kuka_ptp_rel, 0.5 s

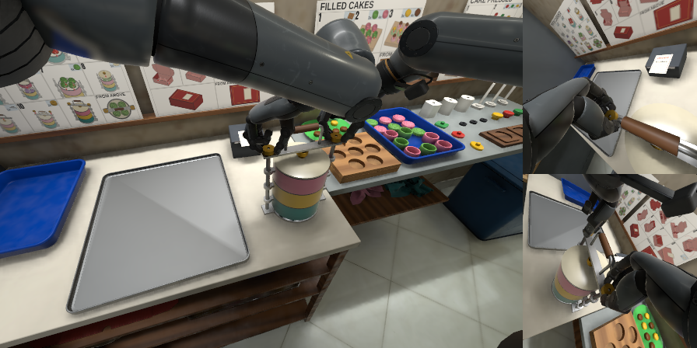R joints 114 95 -102 114 127 -53 -24, 545 -237 222, 0 0 -100, 56 83 0, 19, tips 17 29 123, 25 65 124, 6 64 124, -13 40 65. L joints 133 21 -103 89 113 -95 141, 519 -76 222, -1 0 -100, -49 -87 0, 18, tips 17 -30 123, 25 -64 124, 6 -65 124, -13 -40 64. Torso joints 572. Base. Head -7 43. Camera 132 -11 511, 72 -9 -69, -12 -99 0

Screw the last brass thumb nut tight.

R: PTP_REL {A1 3.38, A2 3.84, A3 -4.69, A4 12.28, A5 -29.64, A6 3.57, A7 47.47}
R: GRIP(4.0)
R: SET_thumb({thumb_x -0.9, thumb_y -3.1, thumb_z 2.1})
R: SET_index({index_x -0.1, index_y 0.3, index_z 0.9})
R: SET_middle({middle_x 0.0, middle_y 0.9, middle_z 0.8})
R: SET_ring({ring_x -0.1, ring_y 0.1, ring_z -4.6})
L: PTP_REL {A1 -1.24, A2 18.56, A3 -0.51, A4 24.24, A5 -23.64, A6 26.09, A7 -33.13}
L: GRIP(3.5)
L: SET_thumb({thumb_x 0.6, thumb_y -0.9, thumb_z -0.7})
L: SET_index({index_x -0.1, index_y 0.9, index_z -0.7})
L: SET_middle({middle_x 0.0, middle_y 1.4, middle_z -0.9})
L: SET_ring({ring_x -0.1, ring_y -0.1, ring_z -5.0})
